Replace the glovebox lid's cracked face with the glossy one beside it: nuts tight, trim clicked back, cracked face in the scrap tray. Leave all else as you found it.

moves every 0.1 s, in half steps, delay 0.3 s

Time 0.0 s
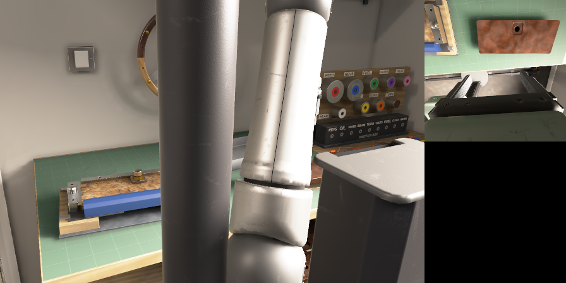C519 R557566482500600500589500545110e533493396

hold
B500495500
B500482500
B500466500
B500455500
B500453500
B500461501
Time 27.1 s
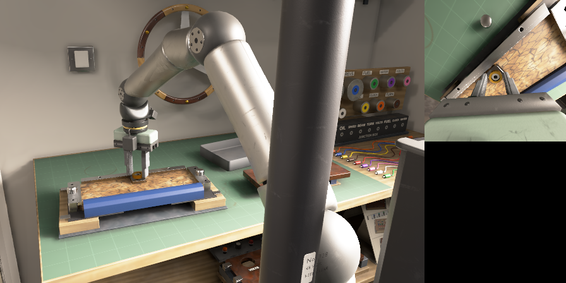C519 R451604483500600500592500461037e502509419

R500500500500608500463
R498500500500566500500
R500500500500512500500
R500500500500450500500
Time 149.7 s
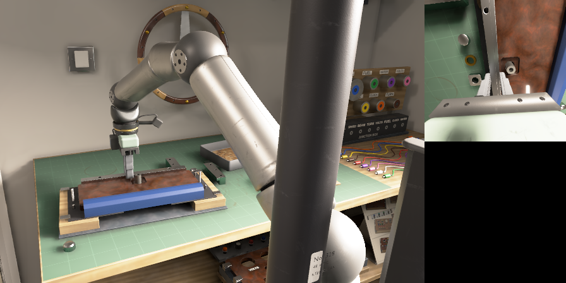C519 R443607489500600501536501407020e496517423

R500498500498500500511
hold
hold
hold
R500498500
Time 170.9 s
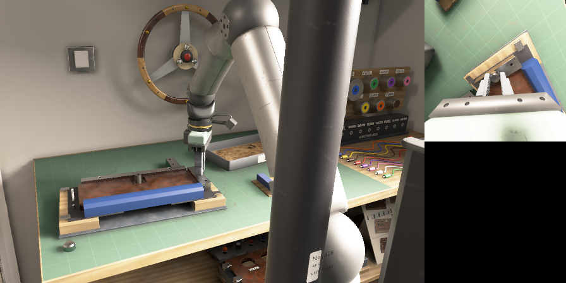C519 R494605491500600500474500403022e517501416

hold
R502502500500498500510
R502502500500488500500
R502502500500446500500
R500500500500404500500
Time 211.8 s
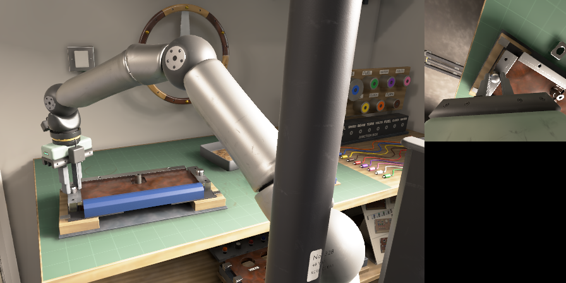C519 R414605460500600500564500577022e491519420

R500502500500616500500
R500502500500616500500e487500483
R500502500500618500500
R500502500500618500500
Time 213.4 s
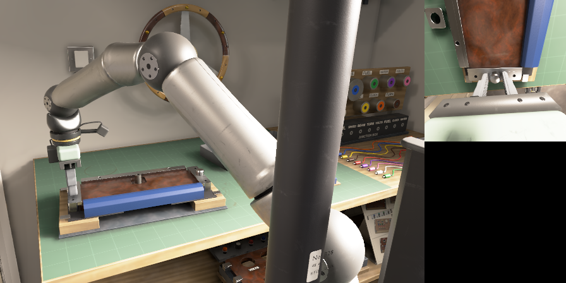C519 R414605460500600500551500414032e483517409

R500500500500382500500
R500500500500382500500
R500500500500384500500
R500500500500384500500e518508529
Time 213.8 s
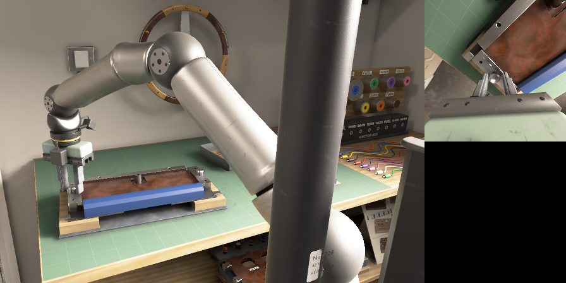C519 R414605460500600500599500484032e486517414

R500500500500382500500
R500500502500382500500
R500500500500384500500
R500500500500384500500
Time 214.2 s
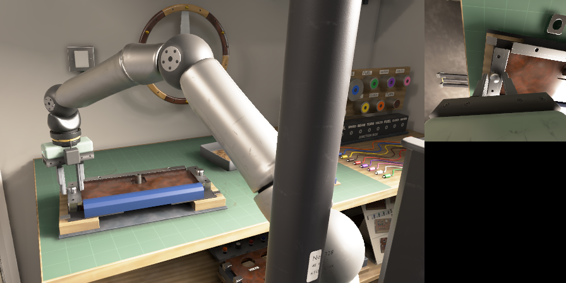C519 R414605459500600500574500567032e490519419

R500500500500382500500
R500500500500382500500
R500500500500384500500
R500500500502384500500e515516526
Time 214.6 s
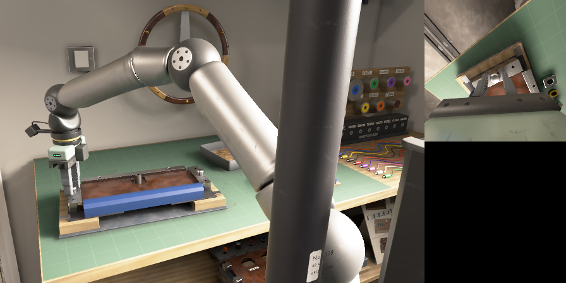C519 R414605460500600500493500600032e493521425

R500502500502382500500
R500500500500382500500
R500500498500384500500
R500500500500384500500
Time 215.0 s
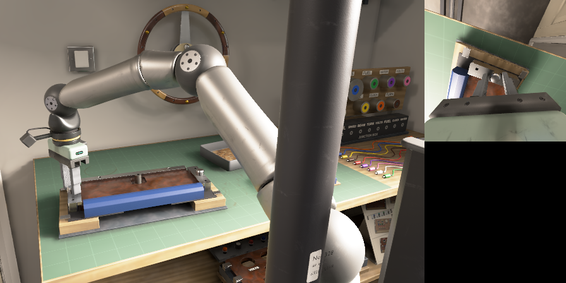C519 R414605460500600500418500557032e497524430

R500500500500392500468
R500502500500434500500
R500500500500488500500
R500500500500550500500
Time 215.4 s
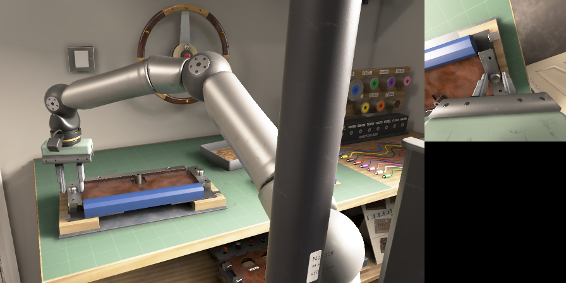C519 R414605459500600500404500471032e499527435

R500500500500596500500e492488488
R500500500500614500500
R500502500500616500500
R500502500500618500500
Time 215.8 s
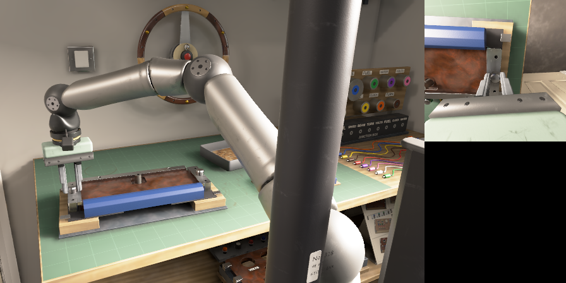C519 R414605460500600500408500460022e499528435

R500502500500618500500
R500502500500616500500
R500502500500616500500
R500502500500618500500
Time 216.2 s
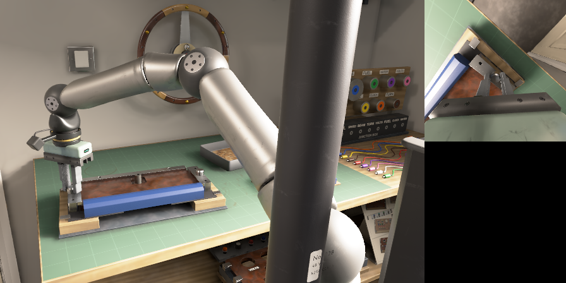C519 R414605460500600500411500545022e497524431

R500502500500618500500
R500502500500616500500e488492481
R500502500500618500500
R500502500500618500500
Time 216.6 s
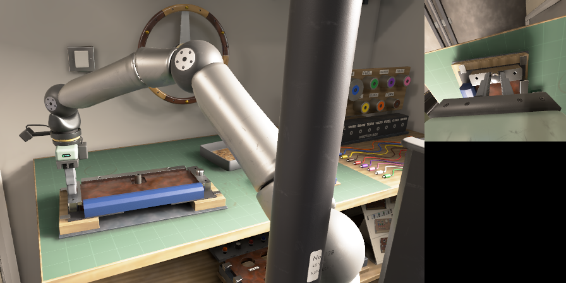C519 R414605460500600500480500598022e494521425

R500502500500616500500
R500502500500616500500
R500502500500618500500
R500502500500618500500
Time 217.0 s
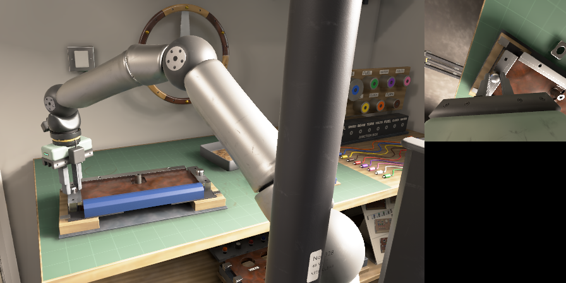C519 R414605460500600500564500577022e491519420

R500502500500616500500
R500502500500618500500
R500502500500618500500
R500502500500616500500e487500483
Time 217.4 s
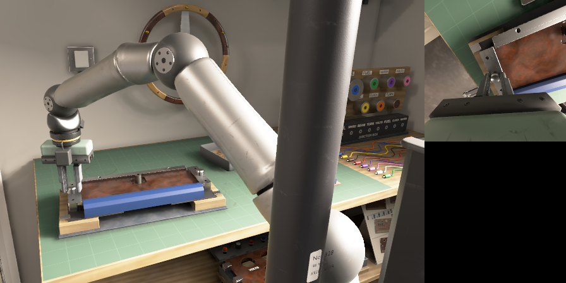C519 R414605460500600500600500498022e487518414

R500502500500608500500
R500502500500568500500
R500500500500492500500
hold
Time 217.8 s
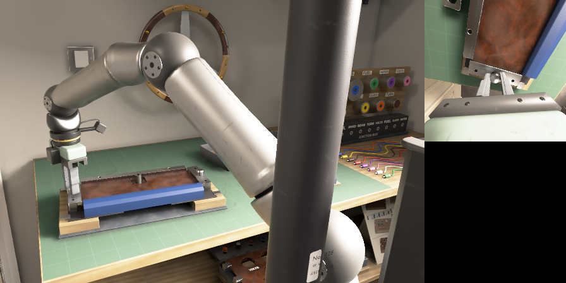C519 R414605460500600500561500421022e483517410

hold
hold
hold
R500500500500524500500
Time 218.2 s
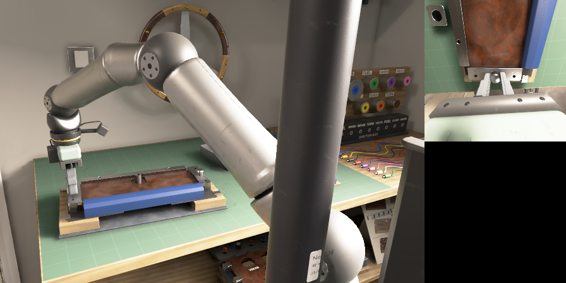C519 R414605460500600500546500411022e483517409

R500500500500550500500
R500500500500542500500
hold
R500500500
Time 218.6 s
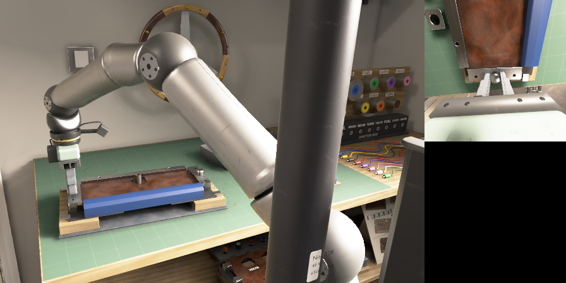C519 R414605460500600500537500407023e483517409

hold
R500500500500504500510
R500500500500504500509
hold
hold
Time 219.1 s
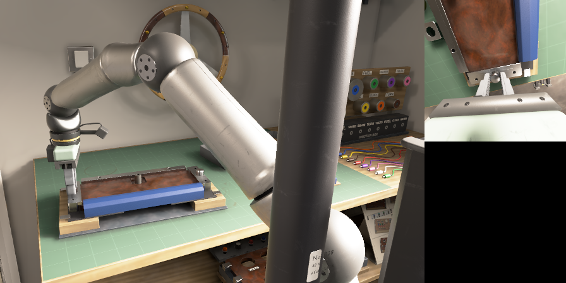C519 R414605460500600500525500403023e482518408

R500498500
R500484500
R501470504500496500518
R510466527500472500500
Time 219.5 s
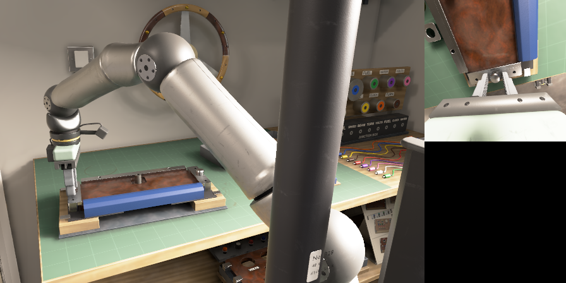C519 R414605460500600500524500403032e482518407

R521470554500446500500
R530482576500426500500
R537494590500412500500
R539508599500408500500
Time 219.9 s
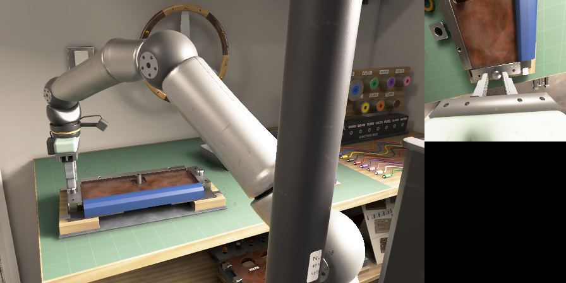C519 R415600462500600500532500405032e483517408

R538518597500406500500
R535532592500406500500
R534544586500408500500
R526554565500408500500
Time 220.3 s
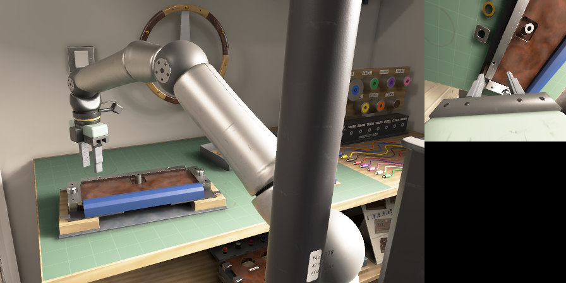C519 R422598481500600500582500443050e488522421

R515556540502414500500
R506544520502442500500
R503528507500472500500
R500514500500490500500
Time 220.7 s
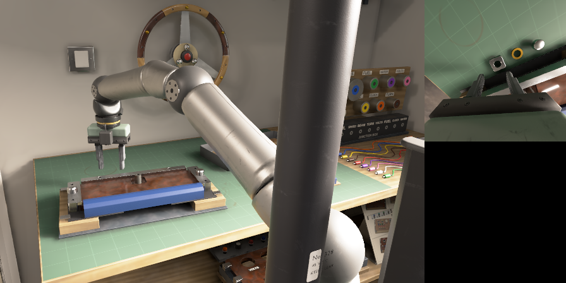C519 R429607499500600499600500510050e491535434

R500504498
hold
hold
R502508500
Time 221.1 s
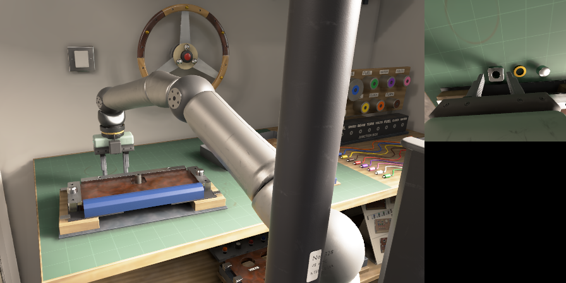C519 R430614502500600500593500538050e491539437

R504514499500502500500
R504518499
R500516500
R500512500
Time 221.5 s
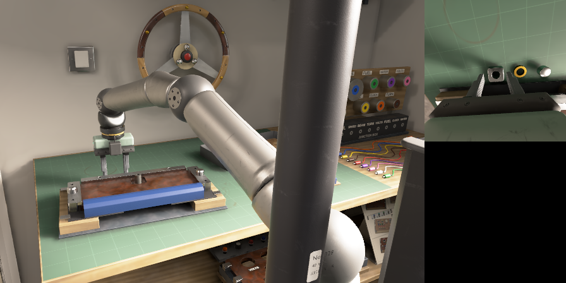C519 R431615502500600500593500537050e491539437

R500508500
hold
hold
R500500500500500500460
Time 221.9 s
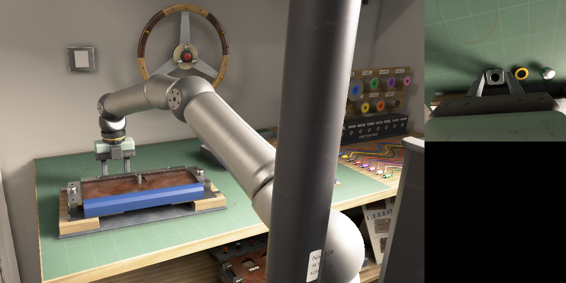C519 R431618501500600500593500537050e492540437

R500500500500500500460
R500500500500500500460
R498500500500500500490
R498500500500500500490
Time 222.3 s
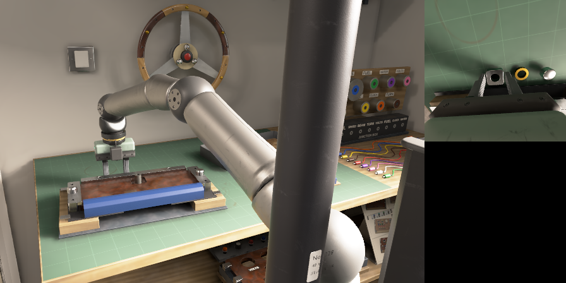C519 R431619501500600500593500537037e491540438

R500500500500500500490
hold
hold
hold
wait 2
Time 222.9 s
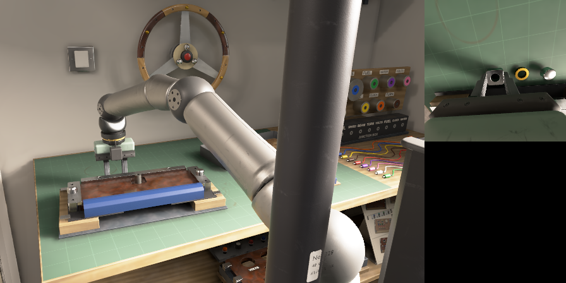C519 R431619501500600500593500537037e491540437

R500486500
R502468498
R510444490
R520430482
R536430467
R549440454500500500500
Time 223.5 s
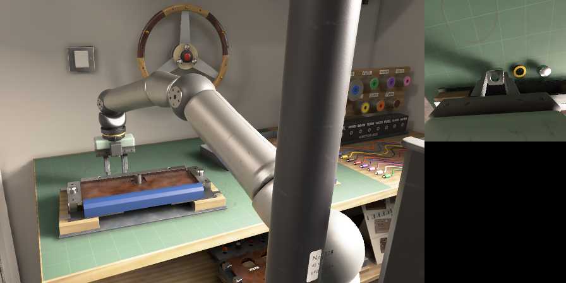C519 R431614501500600500593500537037e492538437

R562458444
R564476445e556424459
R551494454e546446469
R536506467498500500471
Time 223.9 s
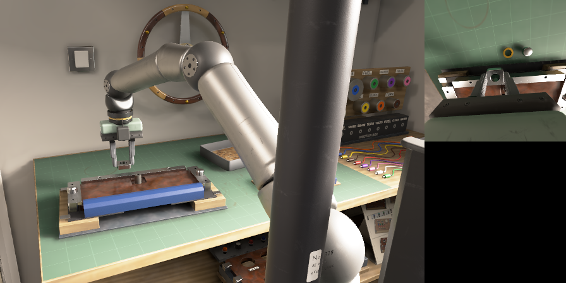C519 R440600493500600501593500537038e499522430

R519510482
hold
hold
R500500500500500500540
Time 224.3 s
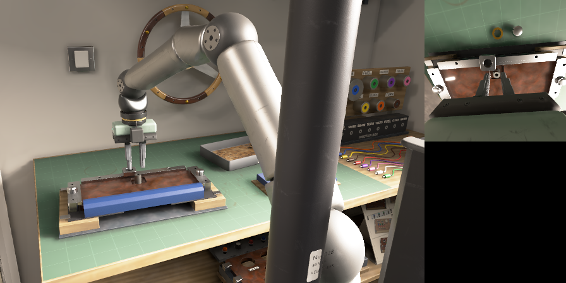C519 R450599484500600500593500537008e509509423

R500500500500500500540
R500500500500500500537
hold
hold
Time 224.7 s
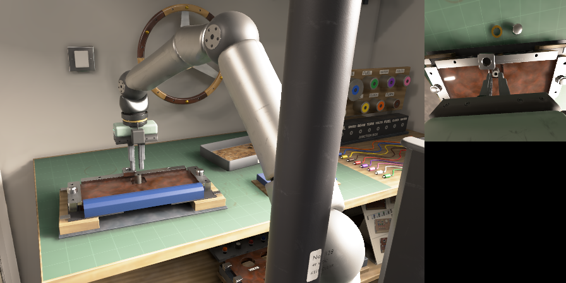C519 R451599484500600500593500537028e510508423

hold
R490498508500502500504
R480494518
R472496524500504500500
R472498524500508500500
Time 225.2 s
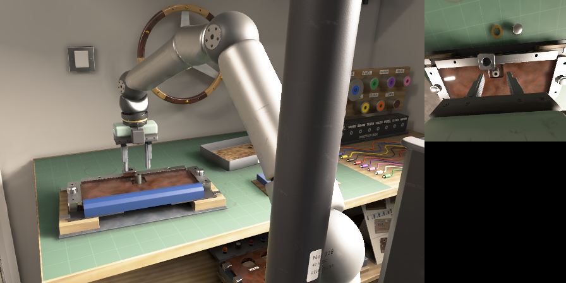C519 R451599484500600500593500537054e510508423

R478502517
R488506509500504500500
hold
hold
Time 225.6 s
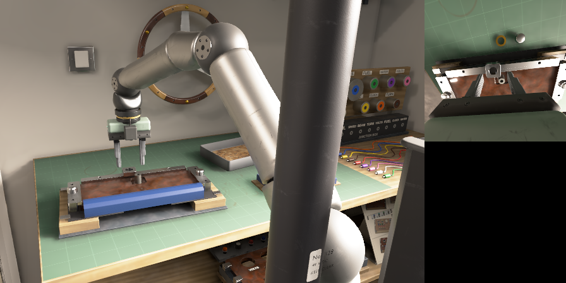C519 R445599489500600500595500533054e506513426

R500500500
hold
R500502500
R500508500
R500514500498498498500
R500518500
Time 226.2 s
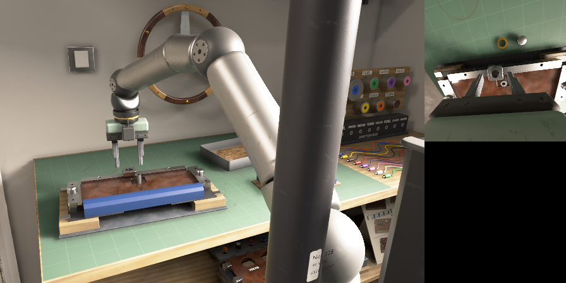C519 R444599490500600500595500532054e504515427

R500518500500500500500
R500514500
R500508500
hold
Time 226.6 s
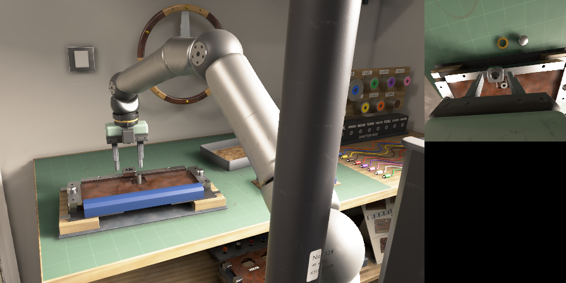C519 R444602489501600499595500532054e503516428

hold
R500500500500500500460
R500500500500500500460
R500500500500500500460
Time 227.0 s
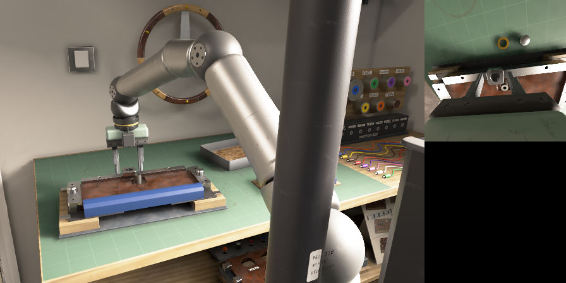C519 R444604489500600499595500532054e503517428

R500500500500500500490
R500500500500500500490
R500500500500500500490
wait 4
R502490500
R505478497
R518472484500496500500
R531476472500494500500
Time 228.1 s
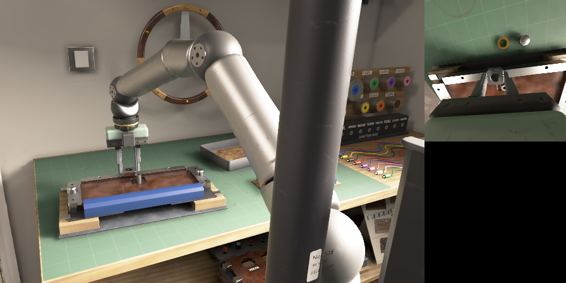C519 R444604489500600499595500532037e503517428

R533488473500494500500
R525500479500494500500
R513508489
R505510495
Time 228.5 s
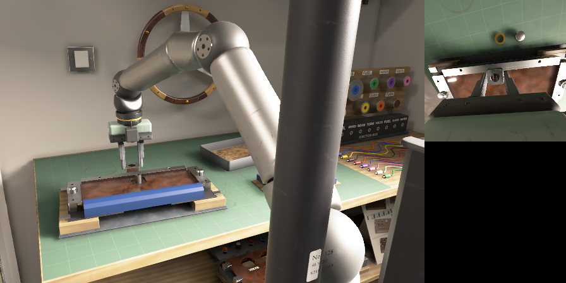C519 R448599486500600500594500534037e507511425

hold
hold
hold
R500506500
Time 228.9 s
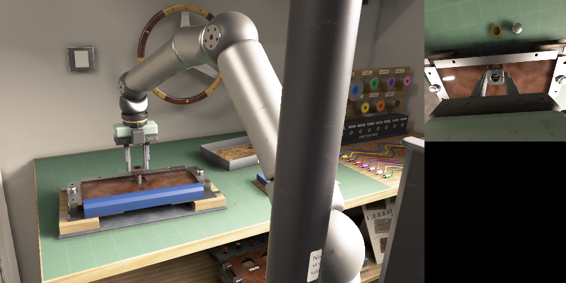C519 R451600483500600500593500537037e509509423

R500512500502500500500
R500514500
R500512500
R502508500
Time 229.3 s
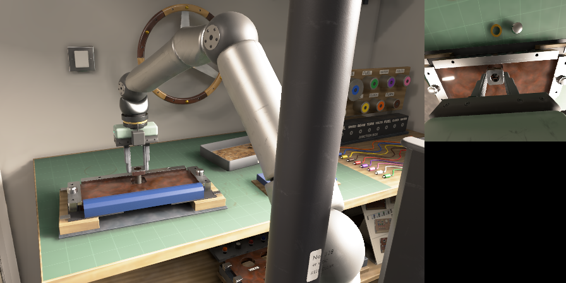C519 R451601483500600500593500537037e509509423

R500504500
R500500500
hold
hold
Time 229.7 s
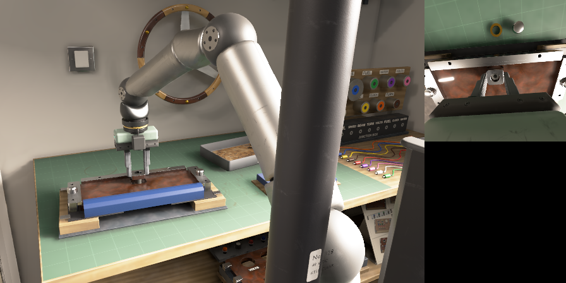C519 R451604483500600500593500537037e509509423

R500504500
R500508500
R500510500
R500510498
R500510498
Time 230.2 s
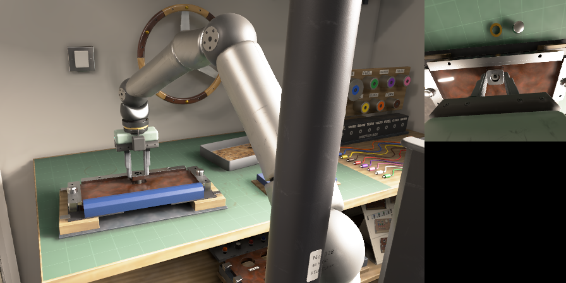C519 R451604483500600500593500537037e509509423

R500510500
R500508500
R500506500
hold
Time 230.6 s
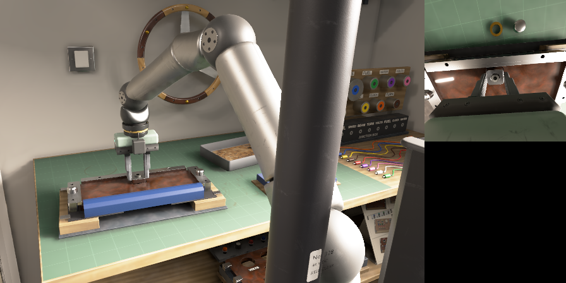C519 R451607483500600501593500537037e508510424

hold
R500502500500500500513
hold
hold
hold
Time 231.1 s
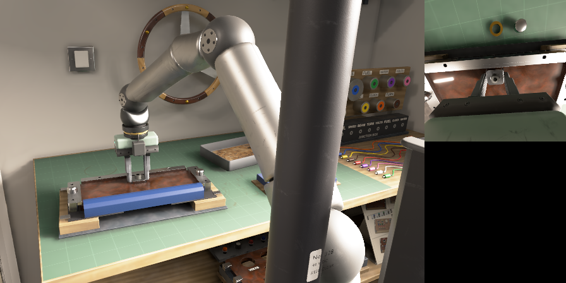C519 R451608483500600500593500537037e508510424

R500496500
R500484500
R499472504500494500493
R495460523500468500500
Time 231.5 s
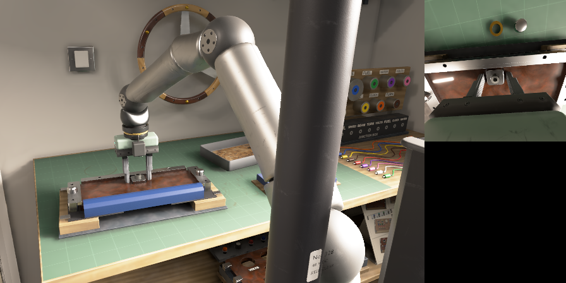C519 R451608483500600500593500537050e508510424

R487456546500438500500
R480476569500418500500
R478504581500410500500
R478536577500406500500
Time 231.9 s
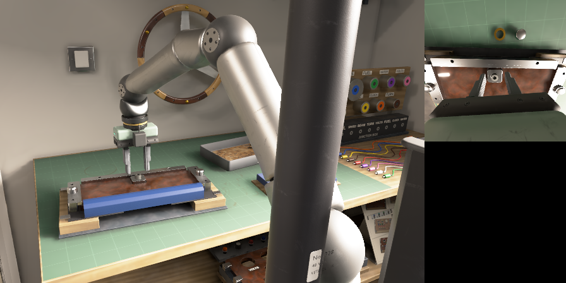C519 R450601487500600501585500552043e509510424

R483558564500404500500
R488562542500404500500
R495556523502408500500
R498538508502422500500
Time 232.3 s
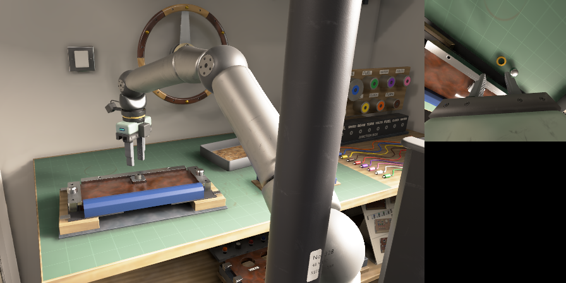C519 R446604503500600500532500595043e507524437

R500526502500440500500
R500512500500468500500
R500502500502490500500
hold
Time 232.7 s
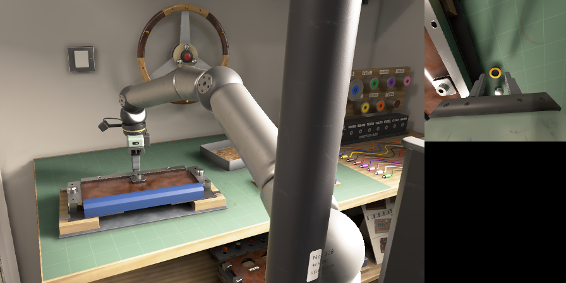C519 R445614507500600500469500595043e506535444

R500500500
hold
hold
R498506500
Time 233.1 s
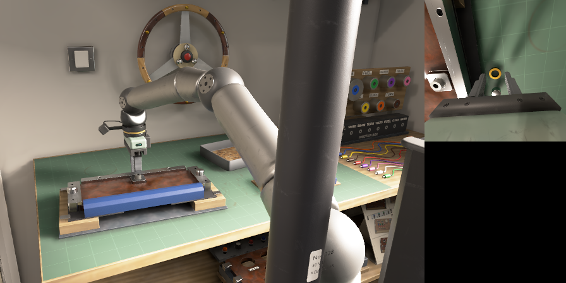C519 R445615508500600501460500592043e507536444

R498514500
R500518500
R502516500
R500510500
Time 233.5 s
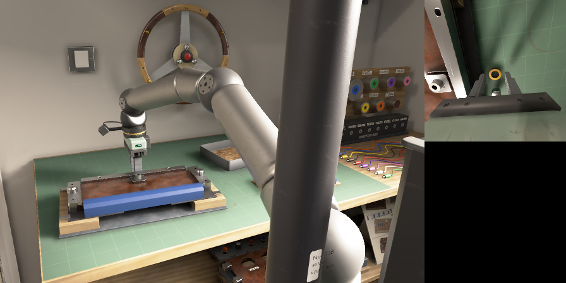C519 R444616507500600501460499592043e506536445

R500506500
hold
R500502500
R500500500500500500460
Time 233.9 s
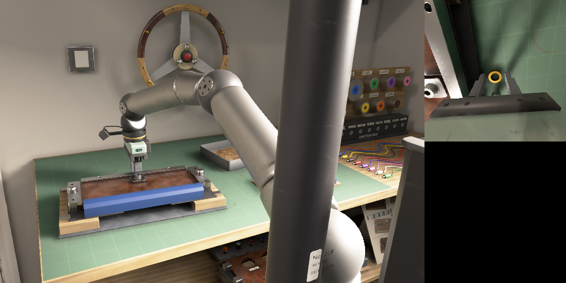C519 R445619507500600500461500592043e506537445

R500500500498500500460
R500500500500500500460
R500500500500500500500
R500500498
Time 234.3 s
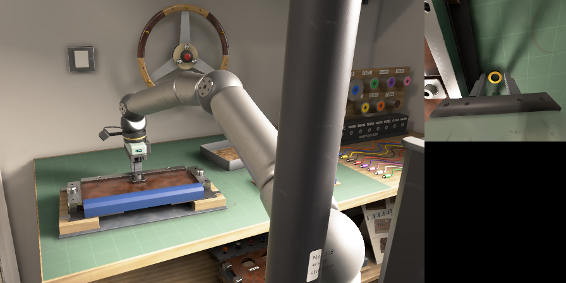C519 R445619507500600500461500592029e506537445

hold
hold
hold
R500486500500476500500
R500468498500448500500
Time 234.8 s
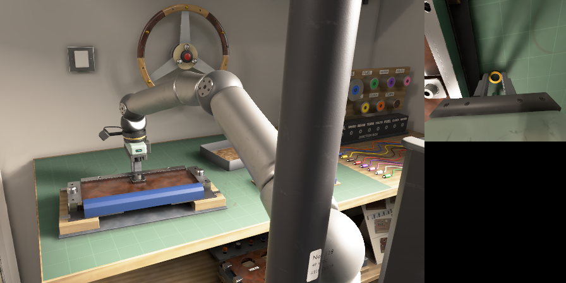C519 R445619507500600500461500592028e506537445

R504446491500424500500e523480499
R505432479500408500500e532466495
R512432458500404500500e542448487
R516442440500402500500
